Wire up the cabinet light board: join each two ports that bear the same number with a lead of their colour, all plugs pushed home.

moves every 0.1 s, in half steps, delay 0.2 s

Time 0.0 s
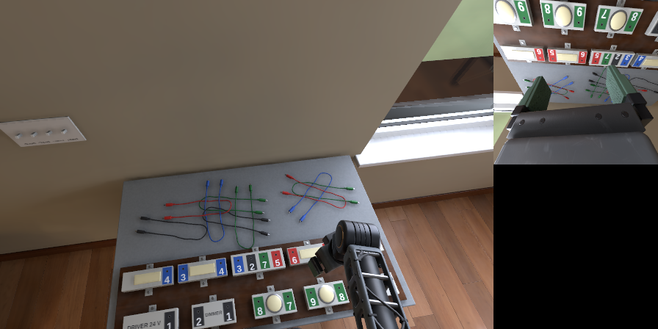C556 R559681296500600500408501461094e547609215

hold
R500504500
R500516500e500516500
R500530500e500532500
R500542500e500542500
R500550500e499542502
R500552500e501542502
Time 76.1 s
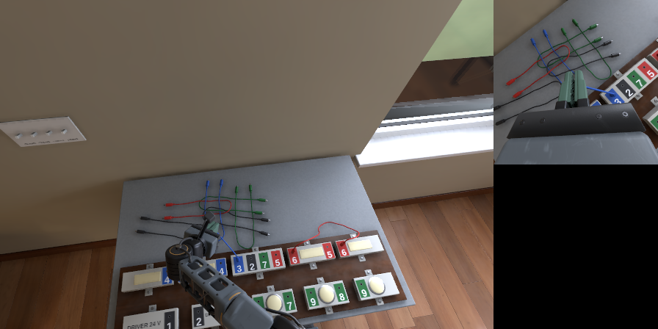C556 R478707330537562570591492459003e519642247

hold
R492490504
hold
hold
hold
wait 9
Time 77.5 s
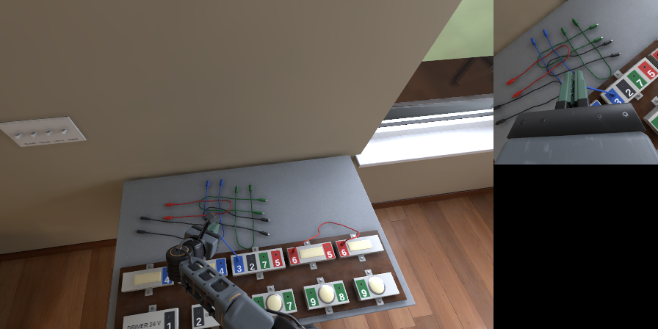C556 R478708329536561570591493459003e519642246

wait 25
R496504502504498502521
R500518500
R502526498504498502500
R504530496
R504520496
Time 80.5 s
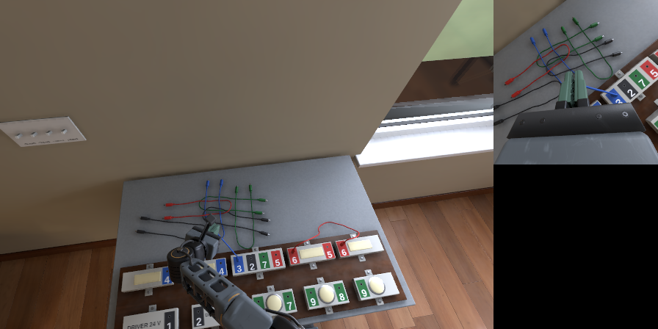C556 R478711329536561571591494459003e519642247

hold
hold
hold
R500498500502500500508
R502492500506502498500
R502488502508502498500
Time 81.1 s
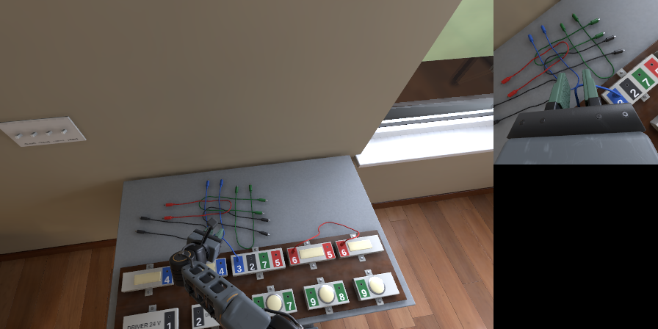C556 R479714329535560572591495460024e518642247

R504486502510502498500
R504486502510504498500
R502486500510504500500
R502488500510504498500
R504488500510504498500
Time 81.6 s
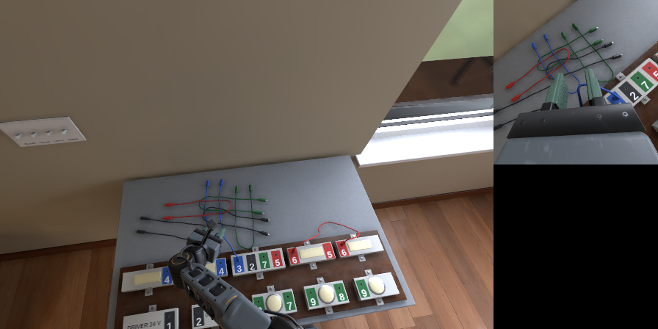C556 R479711329537554575590497457032e518642246

R504488502510502498500
R504486502508502498500
R504486500508504498500
R502486500510504500500
R502488500510502498500
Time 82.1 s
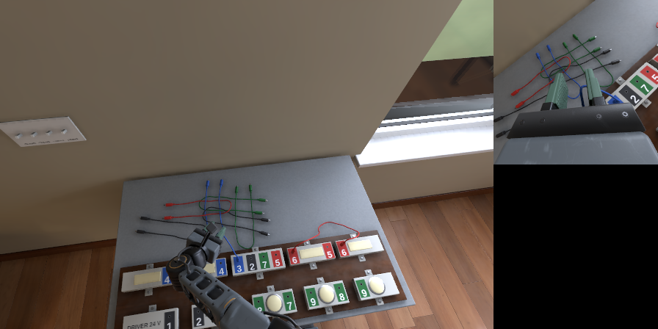C556 R480708329540547579589500455032e518642246

R504488500510502498500
R504488500510504498500
R502486500510504498500
R502486500508504498500
R502488498508502498500
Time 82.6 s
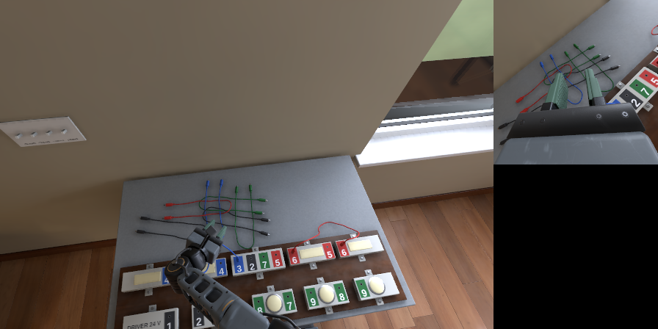C556 R481704329543539581588503452032e518642245

R504488498510502498500
R504488498510504500500
R502486500510504500500
R502486500510504498500
R504488498510504498500
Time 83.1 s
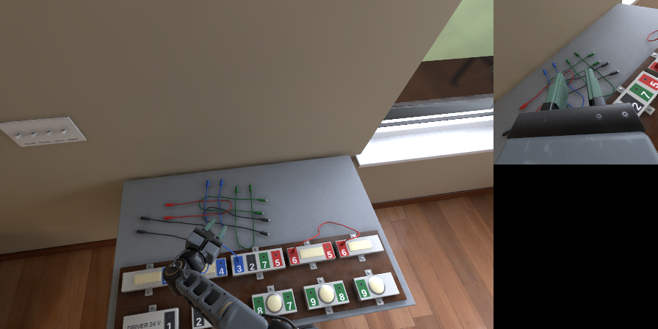C556 R482701329546531583586507450032e517642245

R504488498510502498500
R502488498510502498500
R502486498510504498500
R502488498510504498500
R502488498510504498500
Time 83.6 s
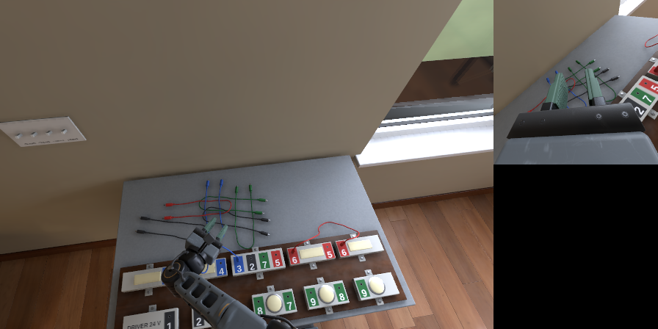C556 R482697328549522584585510448032e517642245

R502488498510502498500
R502486498510502498500
R504488496510504498500
R504488496510504498500
R502488496510504498500
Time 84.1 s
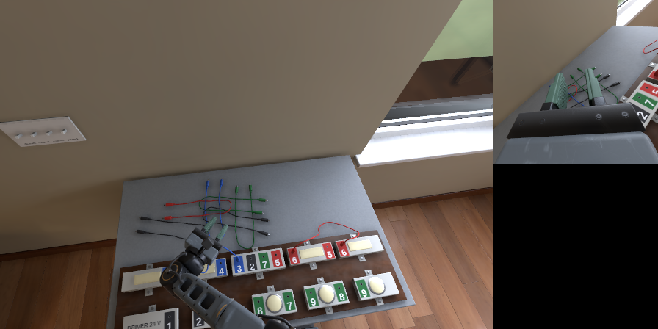C556 R483694328552514584583514447032e516642245

R502490498
hold
R502498500502500500500
hold
hold
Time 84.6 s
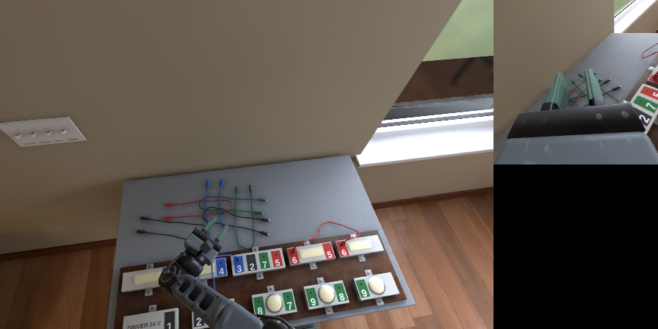C556 R484691327554508584582517445032e516642245

hold
hold
hold
hold
hold
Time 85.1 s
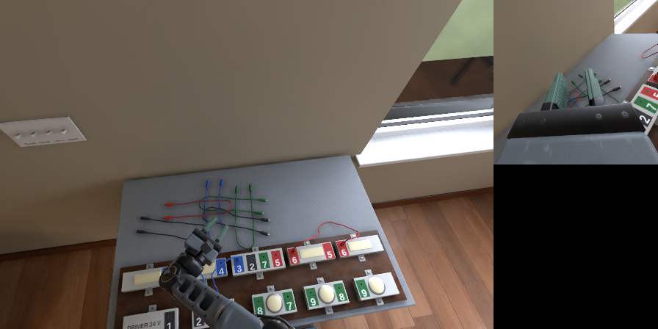C556 R484691327554507584582517446032e516642245

hold
R498504502500504508530
R496508506500508518500
R490516510497514534500
R486522512497522550500
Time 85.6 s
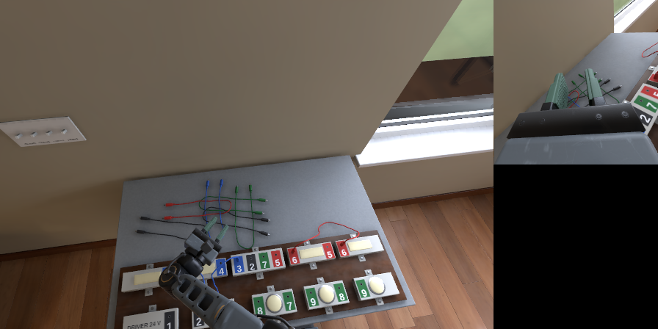C556 R483691327555508583581519445032e515643246

R482526512499528558500
R480528513498532562500
R478530513498534564500
R478530513498536564500
R476528513496538562500
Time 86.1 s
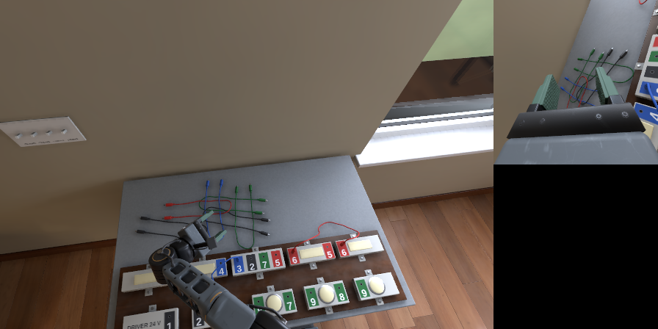C556 R479697330561537570551549429062e511645250

R476528513496540560500
R474528513496542560500
R474528513497544558500
R474526513495546556500
R472528513491548554500
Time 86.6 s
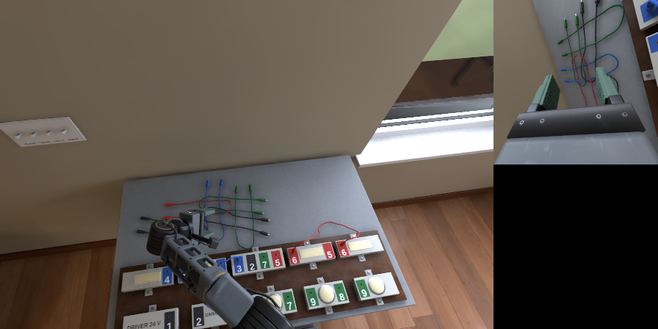C556 R472706334550573547487560421062e509649256

R472526515489550552500
R472526515489550550500
R472524513487552548500
R470524513485554548500
R470524515483554546500
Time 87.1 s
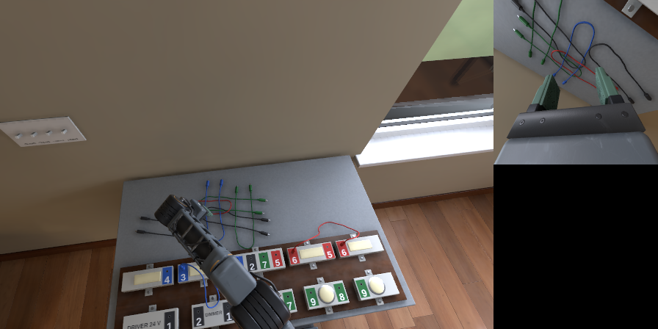C556 R465713338523595522428532438062e509653265

R470522515479554543500
R470522515477554541500
R470522515473556539500
R470520515471556537500
R470518515469556535500
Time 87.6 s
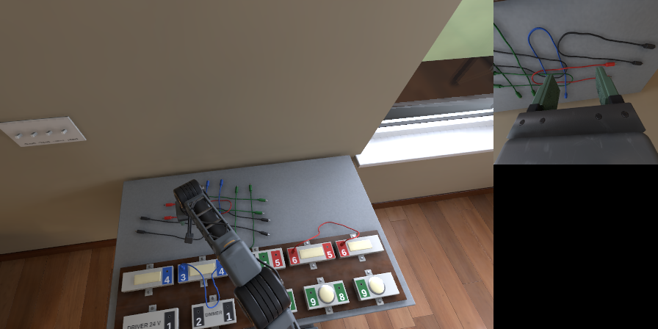C556 R456719342487599502402487483062e511658273

R472518517467554533500
R472518517465552533500
R472518517461554531500
R472518517459552531500
R472518519457552529500
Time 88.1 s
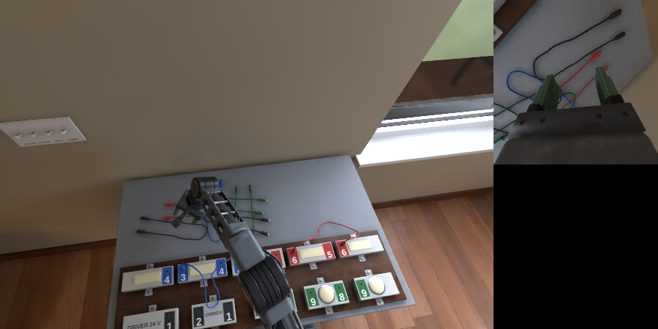C556 R448725346452587489418460541062e512664280

R472518519455550527500
R474514519455548527500
R476514519453548527500
R476516517453544525500
R480514517459538521500
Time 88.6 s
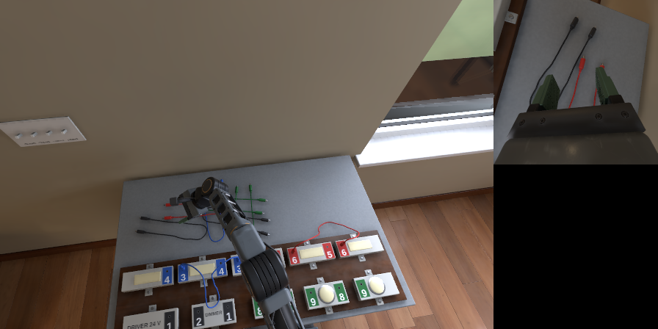C556 R440729352425565487460471587062e513671286

R486510514472528515500
R492506508482516510500
R496502504492508504500
R500500502498502502500
hold
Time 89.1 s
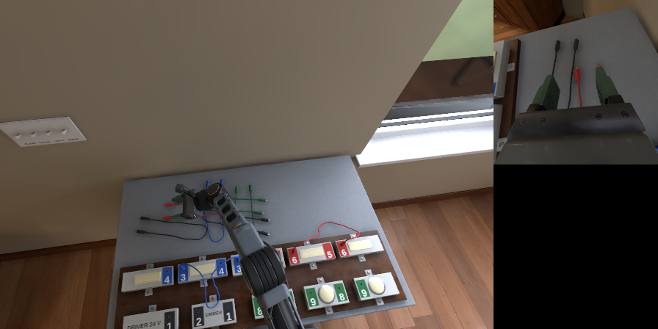C556 R435732355412547494492499600062e513675289

hold
R494490498500498496460
R484484498498496492500
R470492495496492484500
R458508495495490478500
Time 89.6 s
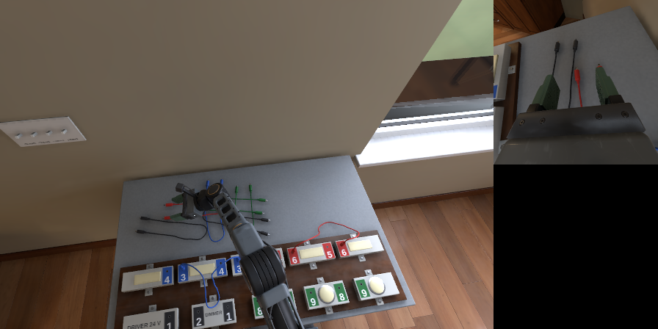C556 R434732356412548493493500600062e512676289

R460530495493494474500
R472548495491498472500
R484550498493502476500
R490546498494502482500
R496538500496502490500
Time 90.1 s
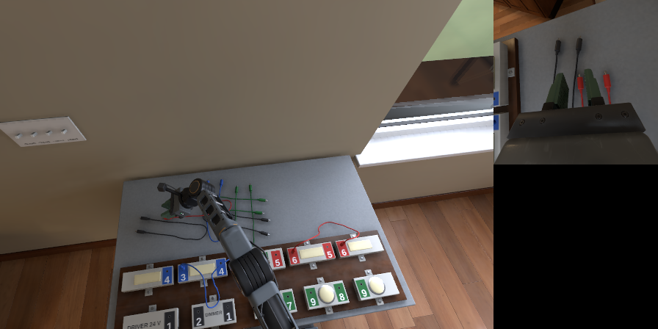C556 R426736355425564485488509599025e505686291

R500530500
R500520500
R500512500
R500506500
hold
